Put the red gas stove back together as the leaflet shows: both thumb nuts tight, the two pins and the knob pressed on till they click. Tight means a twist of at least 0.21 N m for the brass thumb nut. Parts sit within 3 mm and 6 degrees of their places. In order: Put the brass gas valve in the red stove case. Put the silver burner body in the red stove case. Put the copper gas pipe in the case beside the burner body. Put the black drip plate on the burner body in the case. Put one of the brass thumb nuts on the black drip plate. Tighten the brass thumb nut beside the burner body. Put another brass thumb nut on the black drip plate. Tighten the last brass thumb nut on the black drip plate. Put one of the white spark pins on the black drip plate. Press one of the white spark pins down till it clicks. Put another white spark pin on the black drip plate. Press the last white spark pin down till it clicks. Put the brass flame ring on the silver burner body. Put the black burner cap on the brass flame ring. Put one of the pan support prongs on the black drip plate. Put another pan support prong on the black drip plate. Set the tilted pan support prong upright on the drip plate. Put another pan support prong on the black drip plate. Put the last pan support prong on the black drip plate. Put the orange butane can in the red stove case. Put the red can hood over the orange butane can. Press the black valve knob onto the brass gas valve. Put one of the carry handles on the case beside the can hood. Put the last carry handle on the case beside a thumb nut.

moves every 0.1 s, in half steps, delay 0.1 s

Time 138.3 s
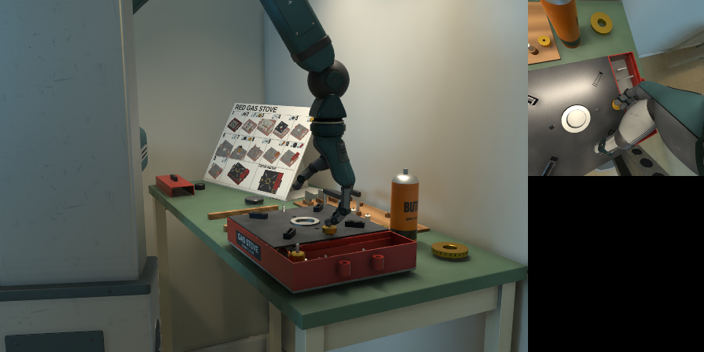C511 R523561504445580524573560468082t515498625i521595626m504595625e476432487

R497500478500390500500
R501500477500390500500
R505500478500388500500
R509500480500388500500
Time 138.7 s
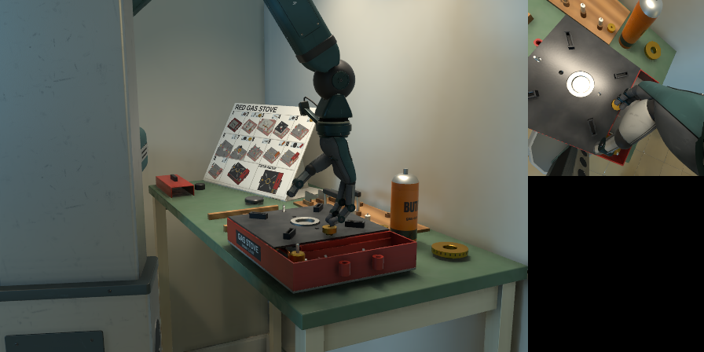C511 R523561497445580475573560533082t515498625i521595626m504595625e477433487

R514500482500386500500
R518500485500386500500
R520500490500386500500
R523500495500386500500
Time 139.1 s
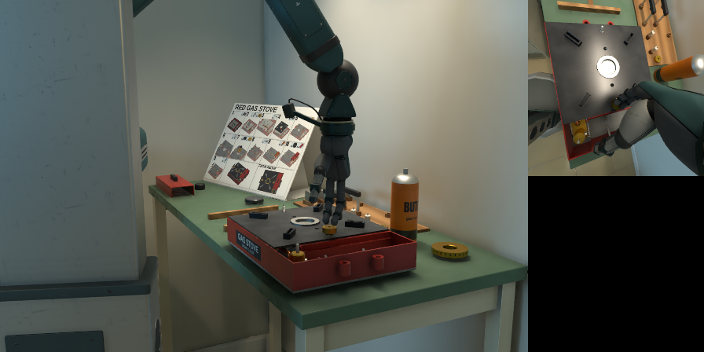C511 R527561492484580442522560577082t515498625i521595626m504595625e478434488

R523500499500386500500
R524500504500386500500
R522500509500386500500
R518500514500388500500
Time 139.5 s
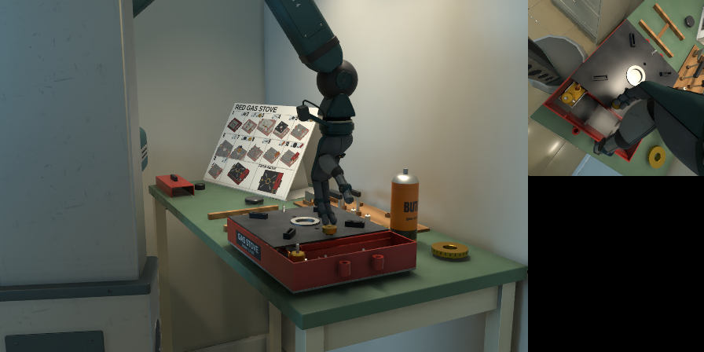C511 R534561493533580450456560567082t515498625i521595626m504595625e478434489

R515500518500388500500
R510500520500386500500
R508502521500394500500
R506510514500434500500
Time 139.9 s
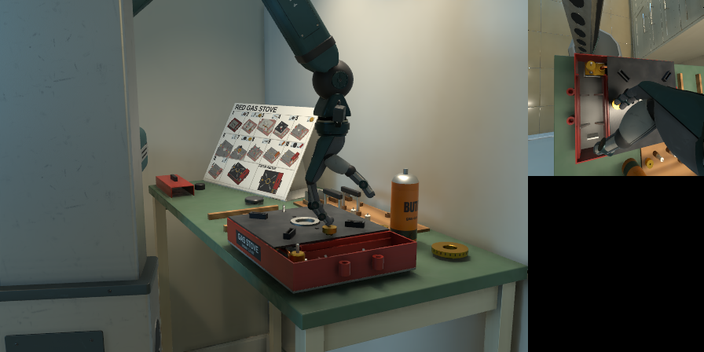C511 R538561498560580492421560511082t515498625i521595626m504595625e477433490

R503516505
R502512501
Ri500502500
R504508499501500498500i500504499
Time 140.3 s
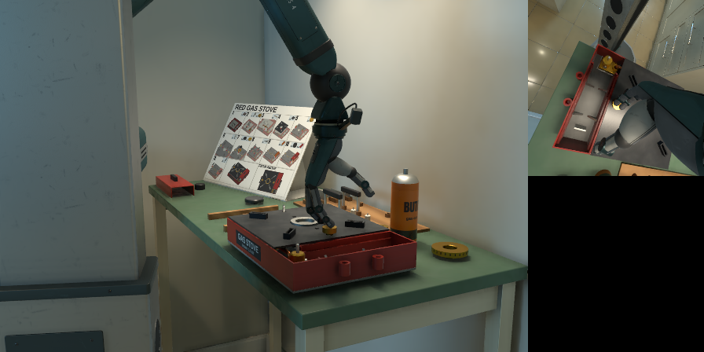C511 R538563500559580503420560495079t515498625i521592626m504594625e478434490

hold
Ri500505499
R503508497501510498500i500506500m500502500
R501508490501548498500
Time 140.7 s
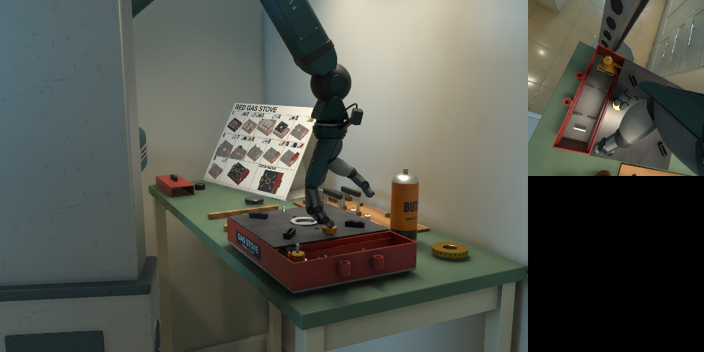C511 R539563500559580503420559496080t515498625i521592625m504594625e478434490

R498508480501590498500i501507499m501502500
R493508477501612498500i501509498m501502500
R488508477501616498500
R483508482501616498500i501510499
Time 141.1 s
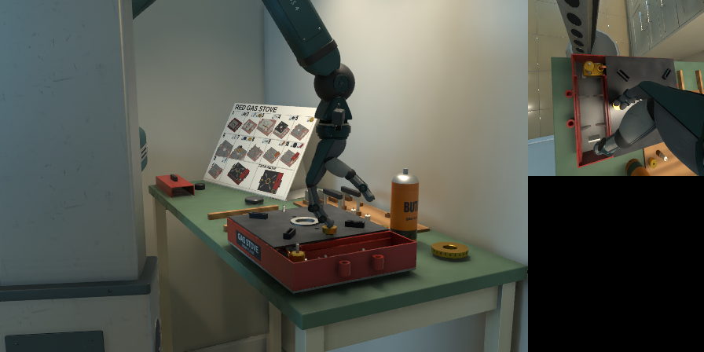C511 R537563496552580471429560538079t515498625i521591626m504594625e479435490

R478508484501616498500i500510499
R476508490501618498500i500511498m500502501
R474508496500618500500
R474508502500616500500i500512497
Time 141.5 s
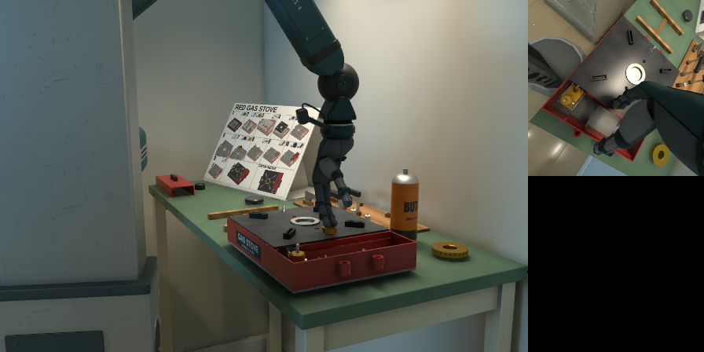C511 R532563492512580441483560578080t515498625i521591626m504595625e479435489

R475510507500616500500i500512497
R477508512500616500500
R482508517500616500500i500513498
R487508521499616502500i501513498
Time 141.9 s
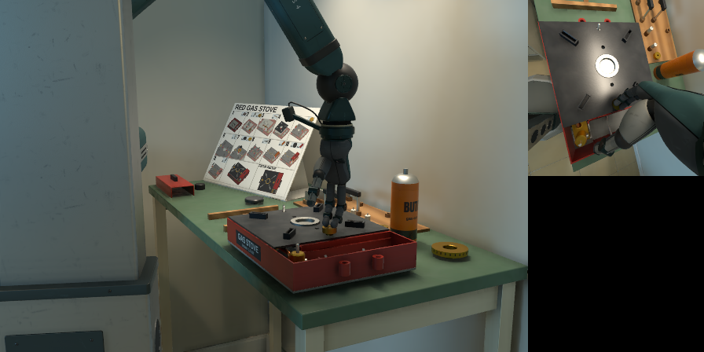C511 R525563494464580452549560564080t515498625i521593625m504594625e479434487

R491508522499614502500
R496508524499614502500i501514497m501503500
R500510525499614502500i501515497
R507510525499612502500
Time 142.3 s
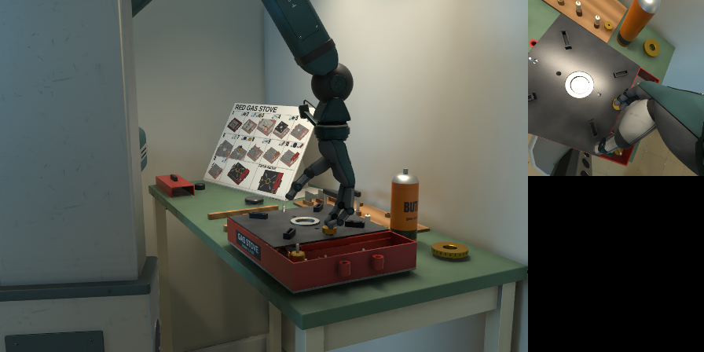C511 R522563501440580502580560497080t515498625i521592626m504594625e477433487

R512508523499610502500
R517510520499610502500i501516496m500503500
R520510517499612502500
R521510513499610502500
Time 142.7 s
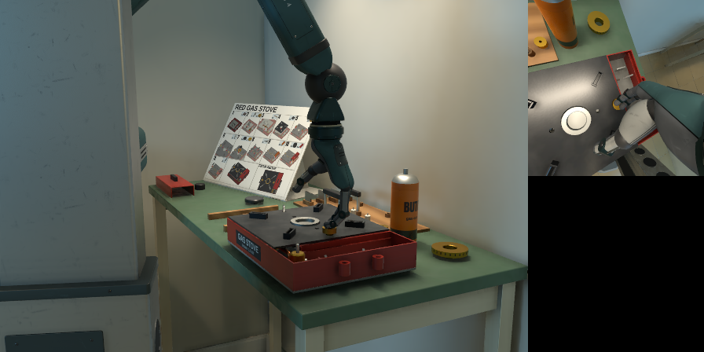C511 R525563507462580546553560440081t515498625i521593626m504595625e476432487

R525510508499610502500i502516496
R525510502499610502500i502516496
R526510498499610502500
R523510493499612502500
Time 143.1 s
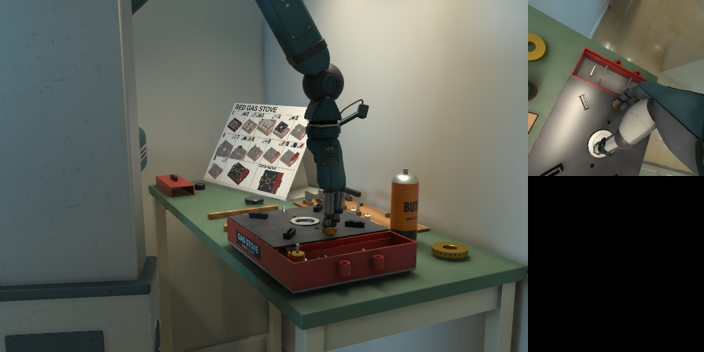C511 R532562509507580560492560421082t515498625i521594625m504595625e476432489

R521510488500612500500
R518512483500612500500
R514510482500604500500
R506502487500566500500i502515497
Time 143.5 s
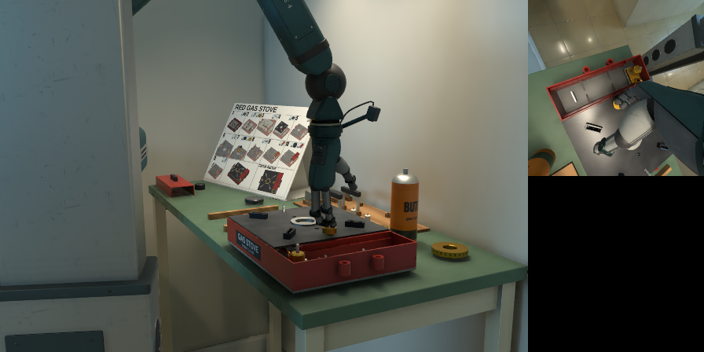C511 R537562506545580540441560446082t515498625i521595625m504596625e477433490

R499494496500518500500m500501500
R492494504500460500500i502512497m500499500
R487498513501414498500i501507498m500498500
R485500514501394498500i501501499
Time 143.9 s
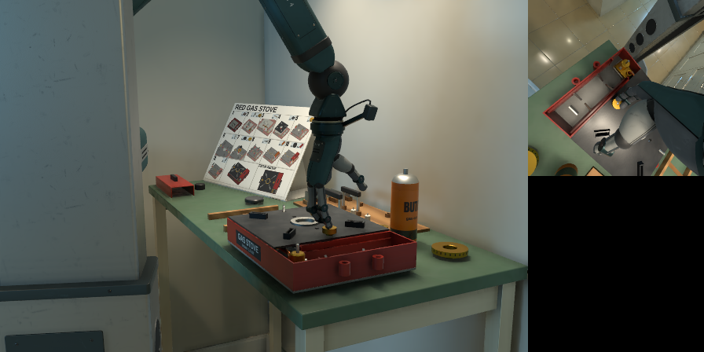C511 R538561504549580533433560455088t515498625i522606623m504597625e476432490

R483500513500392500500i499491502
R480500510500392500500i498488503
R477500505500392500500i499490502
R477500499500392500500
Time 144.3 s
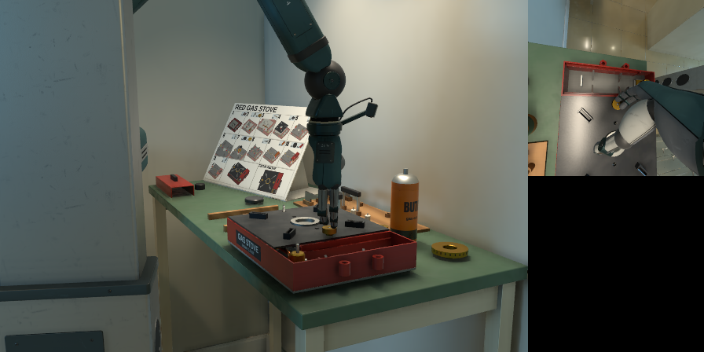C511 R531561508504580560494560420084t515498625i521599625m504595625e475431488

R478500497500392500500
R479500493500392500500i500499500
R481500488500390500500
R484500484500390500500
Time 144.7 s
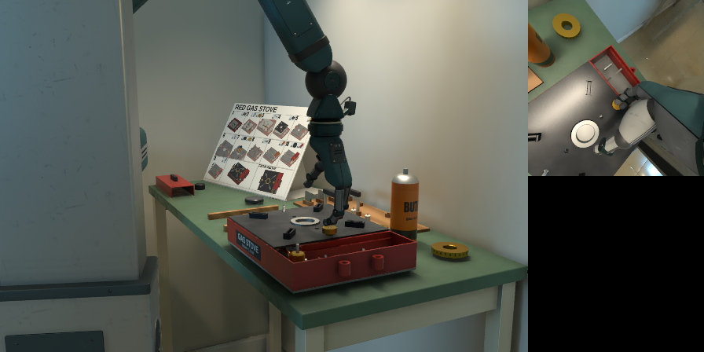C511 R525561507459580544554560441082t515498625i522595625m504595625e476432487

R487502481500392500500
R492502479500390500500
R497500478500390500500
R501498477500390500500
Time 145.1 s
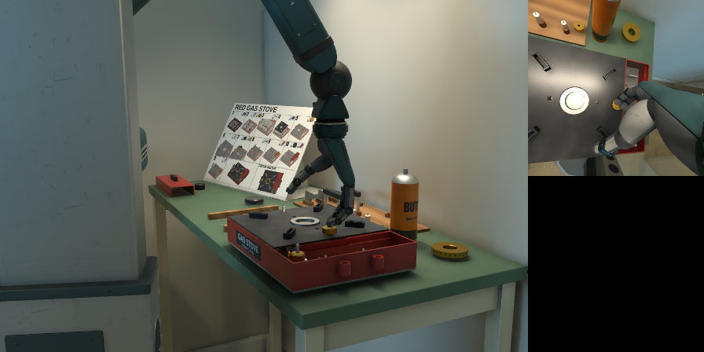C511 R522561502440580506579560493082t515498625i522595625m504595625e477432487

R505500477500388500500
R511500478500388500500
R514500482500386500500
R517500487500386500500
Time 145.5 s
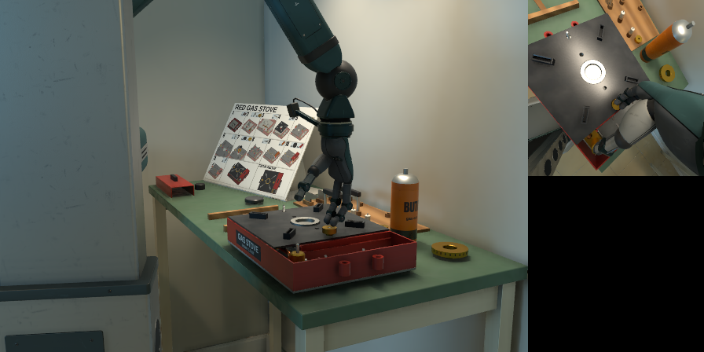C511 R525561494461580455553560560082t515498625i522595625m504595625e478433487

R520500490500386500500
R523500495500386500500
R523500499500386500500
R523500505500386500500
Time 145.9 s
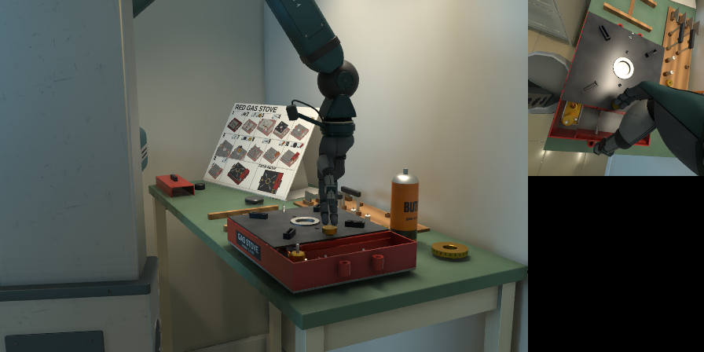C511 R530561492503580440497560580082t515498625i522595625m504595625e478434488

R522500509500386500500
R519500512500386500500
R515500518500386500500
R510500520500388500500
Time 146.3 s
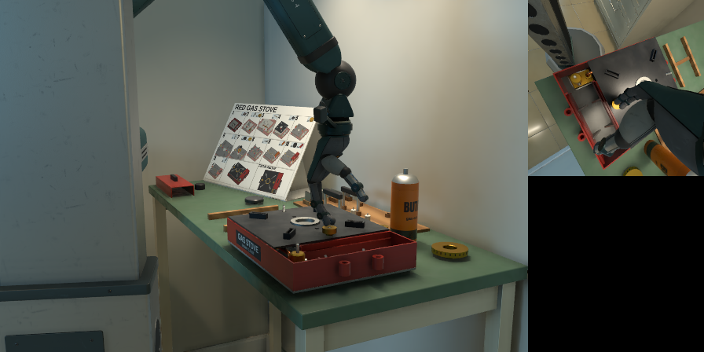C511 R537561495551580468432560542082t515498625i522595625m504595625e477433490

R506502521500396500500
R506510514500434500500
R504516506
R502512501
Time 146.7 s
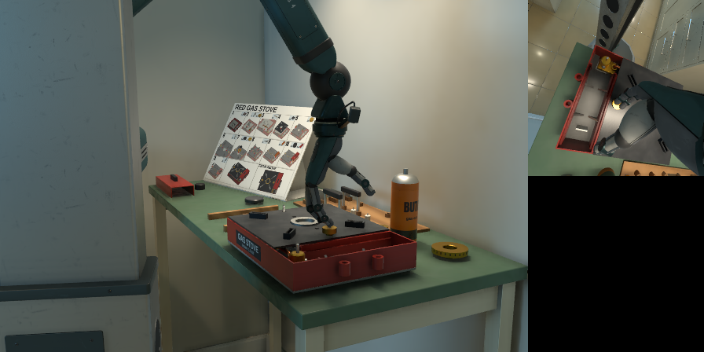C511 R539563500560580503420560496081t515498625i521594625m504595625e478434490

hold
R504508499501500498500i500503500
hold
Ri499504500m500502500
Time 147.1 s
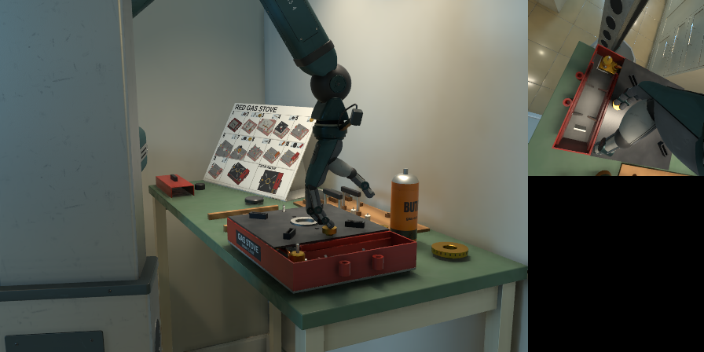C511 R539563500559580503420559495080t515498625i521592625m504594625e478434490

R503508497501508498500i499505500
R501508490501548498500
R498508480501592498500i500506500m500503500
R492508479501612498500i500508499
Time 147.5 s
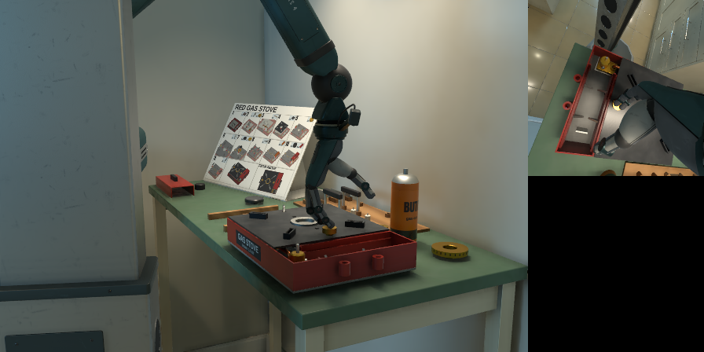C511 R538563498558581489421559514079t515498625i521591626m504594625e478434490

R488508479501616498500i500509499
R483508482501616498500i500510498
R480508485501616498500i501510498
R478508491501618498500i501511498
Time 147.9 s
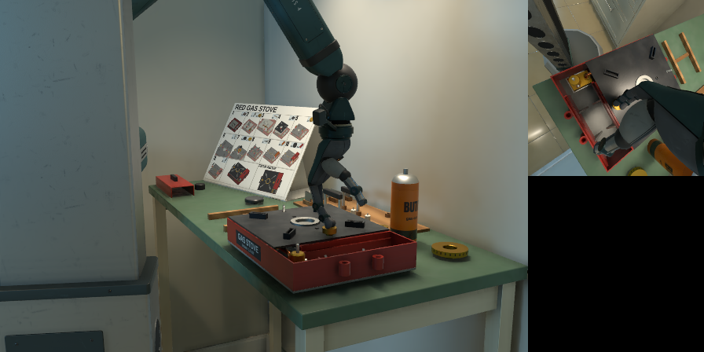C511 R534563493530580448459560568080t515498625i521591626m504595625e479435489

R476508496501618498500i501511498
R474508502500616500500i500512497
R477508507500616500500
R479508512500616500500i501513497
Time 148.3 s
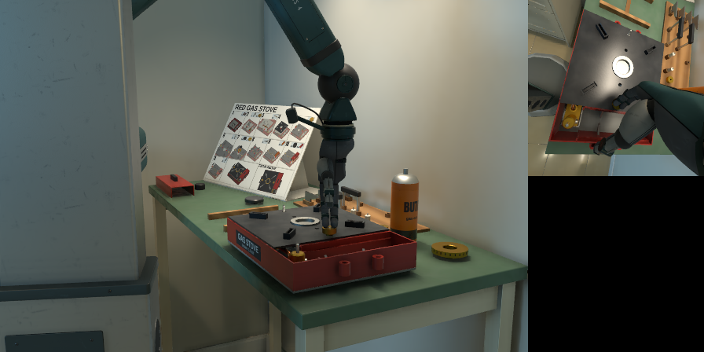C511 R527563492481580443526560576080t515498625i521592626m504595625e479435488

R482508517500616500500i501513497
R487508521500616500500i501514497
R491508522500616500500m500503501
R496508524499614502500i501515497
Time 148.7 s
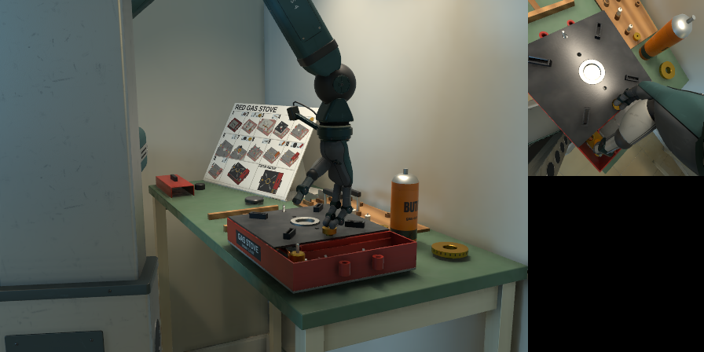C511 R522563497445580477574560530080t515498625i521592625m504594625e478433487

R500508525499612502500
R507508523499612502500i501515497
R512508523499612502500
R517508520499612502500i501515497
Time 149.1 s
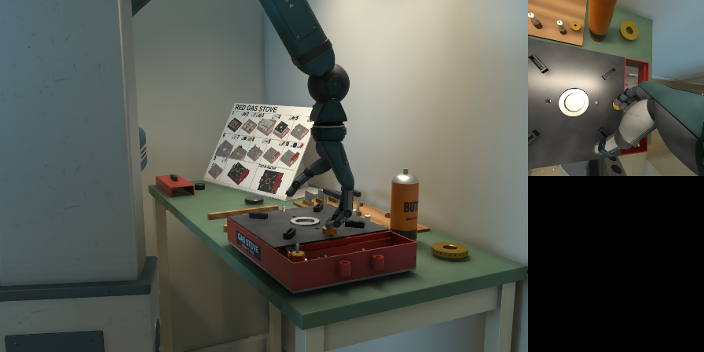C511 R522563503444580520576560473080t515498625i521593625m504594626e477433487

R520510517499612502500i501515497m500503500
R522510511499612502500m500503500
R525510508499610502500i501516496
R524510504499610502500
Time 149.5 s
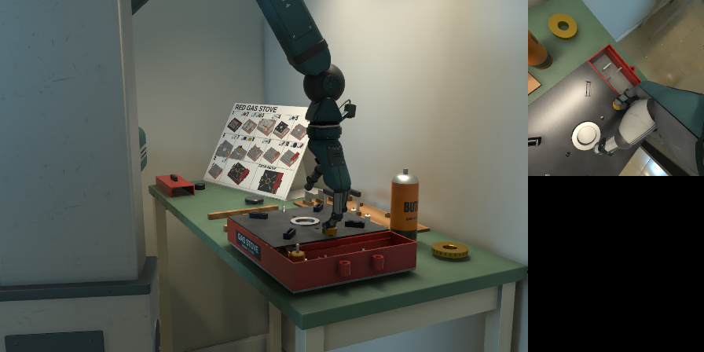C511 R528563508483580558524560424082t515498625i521594626m503596625e476432488

R525510500500612500500i501516496
R525512495500612500500m502500501
R522512490500612500500
R518512483500612500500m501500501
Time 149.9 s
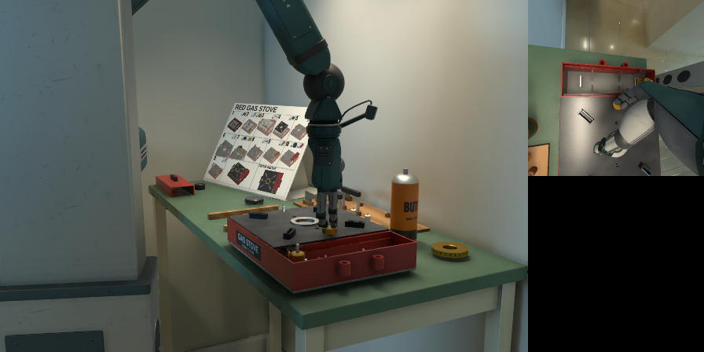C511 R535563507530580552460560431082t515498625i521595626m504597625e477433489

R514510482500604500500m501499501
R508502488500566500500
R503494497501518498500i500514496m502498501
R494496504501460498500m500498500
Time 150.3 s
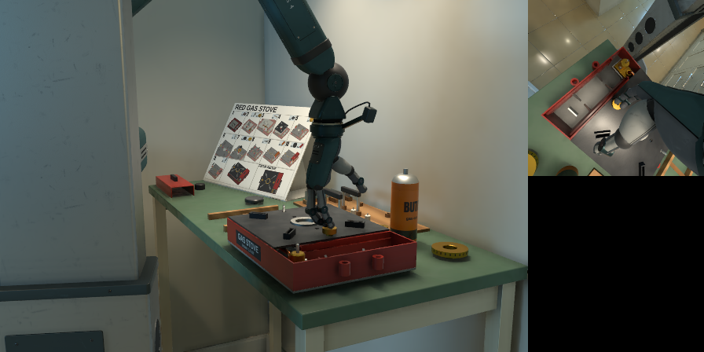C511 R538562504553580527428560464085t515498625i522600625m505596626e477433490

R486498512501414498500i500506498
R484500516501394498500i500501500
R483500513500392500500i500494502
R480500508500392500500i500489503
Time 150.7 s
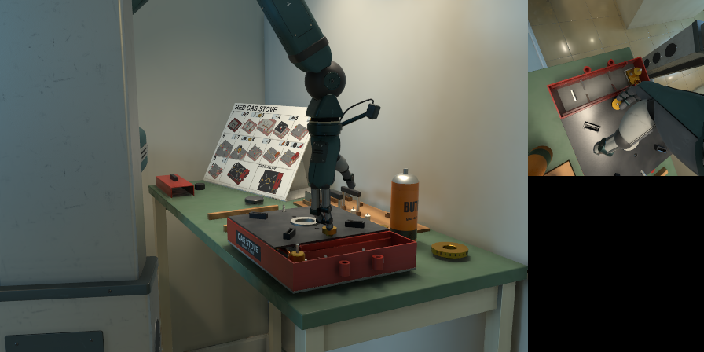C511 R535561507528580553463560429088t515498625i521607623m504595626e476432489

R479500506500390500500i500488503
R479500501500392500500i500491502
R478500497500392500500
R480500491500392500500i500499500
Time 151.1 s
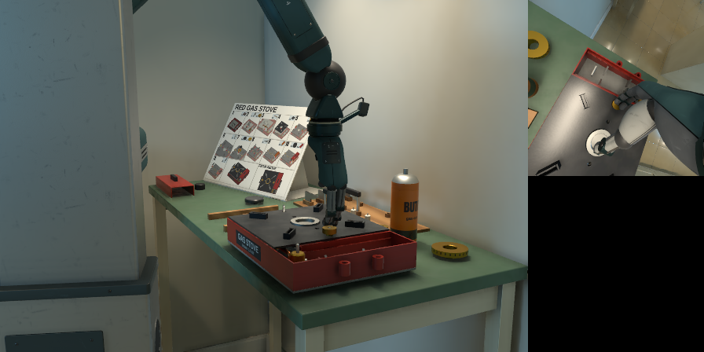C511 R528561508480580557526560425082t515498625i521595626m504595626e476431487

R481500488500392500500
R484502484500392500500
R487502481500390500500
R490500478500390500500
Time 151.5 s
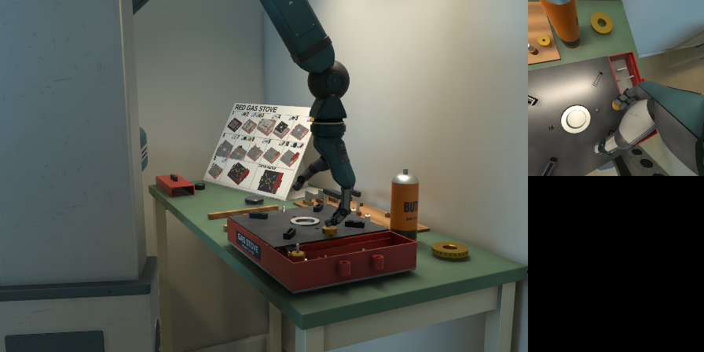C511 R523562504445580524573560468081t515498625i521594626m504595626e477432487

R495498477500390500500
R501500477500388500500
R507500479500388500500
R511500480500388500500
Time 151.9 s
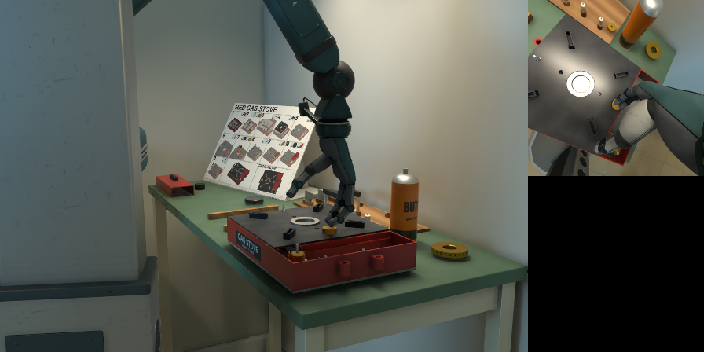C511 R522562497445580475572560534081t515498625i521594626m504595626e478433487

R514500482500388500500
R518500485500386500500
R520500490500386500500
R523500495500386500500
